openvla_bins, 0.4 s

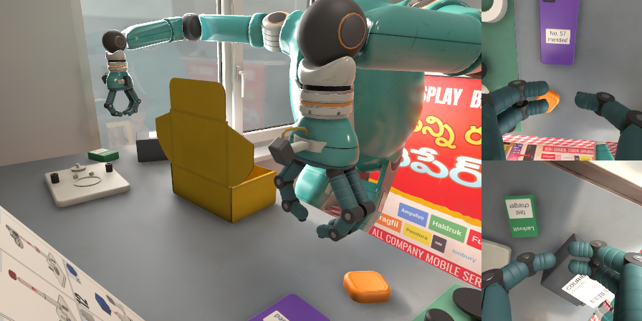R -391 -149 1093, 0 94 34, 51 -30 81, 13, tips 0 -15 129, 12 15 131, -12 15 131. L 96 86 423, 0 95 32, -62 -25 74, 28, tips 0 23 129, 12 -22 131, -12 -22 131. Base. Camera 344, 0 -95 -32

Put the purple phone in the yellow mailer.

128 128 128 128 128 128 27 128 128 128 128 128 128 128 128 128 128 128 128 128 128 128 57 128 128 128 128 128 128 128 128 128 189 129 128
